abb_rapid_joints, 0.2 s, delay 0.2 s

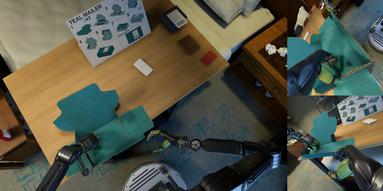R joints -34 68 -15 132 125 5 -11, 306 -155 41, 13 89 -44, 99 -13 3, 44, tips 15 17 125, 21 76 126, 4 76 126, -13 77 122, -28 78 109. L joints 85 37 -102 95 91 -48 -37, 485 101 25, 18 20 -96, -3 98 20, 40, tips 15 -20 124, 20 -75 126, 4 -74 125, -13 -75 122, -28 -77 109. Torso joints 360. Base. Camera 264 -67 1125, 25 -18 -95, -58 -81 1
T_ROB_R: MoveAbsJ [-33.7,68.0,-15.1,131.7,124.6,4.6,-10.7], vmax, fine, tool0;
T_ROB_R: g_MoveTo 43.6;
T_ROB_R: Set_thumb [15.0,17.3,124.6];
T_ROB_R: Set_index [20.8,75.8,125.5];
T_ROB_R: Set_middle [4.1,75.9,125.6];
T_ROB_R: Set_ring [-12.6,76.7,121.8];
T_ROB_R: Set_little [-27.9,78.5,109.1];
T_ROB_L: MoveAbsJ [85.3,37.4,-102.5,95.4,91.4,-48.4,-36.9], vmax, fine, tool0;
T_ROB_L: g_MoveTo 39.9;
T_ROB_L: Set_thumb [15.1,-19.6,124.1];
T_ROB_L: Set_index [20.4,-74.6,125.8];
T_ROB_L: Set_middle [4.1,-74.4,125.4];
T_ROB_L: Set_ring [-12.8,-75.1,121.9];
T_ROB_L: Set_little [-27.7,-77.0,109.2];
Set_torso [359.6];
Set_base [0.0,0.0,0.0];

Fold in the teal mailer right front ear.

T_ROB_R: MoveAbsJ [-6.5,72.9,-40.0,131.4,143.4,11.9,-21.6], vmax, fine, tool0;
T_ROB_R: g_MoveTo 43.9;
T_ROB_R: Set_thumb [15.0,16.8,124.6];
T_ROB_R: Set_index [20.8,75.7,125.5];
T_ROB_R: Set_middle [4.2,76.0,125.7];
T_ROB_R: Set_ring [-12.5,76.4,121.7];
T_ROB_R: Set_little [-28.0,78.6,109.1];
T_ROB_L: MoveAbsJ [84.7,36.7,-103.3,94.9,90.4,-48.2,-36.2], vmax, fine, tool0;
T_ROB_L: g_MoveTo 52.0;
T_ROB_L: Set_thumb [15.2,-19.4,124.1];
T_ROB_L: Set_index [22.0,-98.5,125.2];
T_ROB_L: Set_ring [-12.8,-75.0,121.9];
T_ROB_L: Set_little [-27.6,-76.9,109.2];
